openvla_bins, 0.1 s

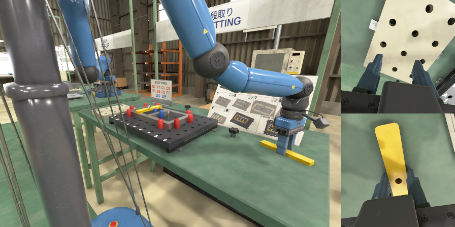R 412 131 581, 0 96 28, 89 -13 44, 30. L -406 -126 1062, 0 96 28, 88 14 -46, 54. Base. Camera 306, 0 -96 -29

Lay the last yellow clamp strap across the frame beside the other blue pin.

128 123 127 128 128 128 1 133 127 129 129 123 125 146 128 128 128
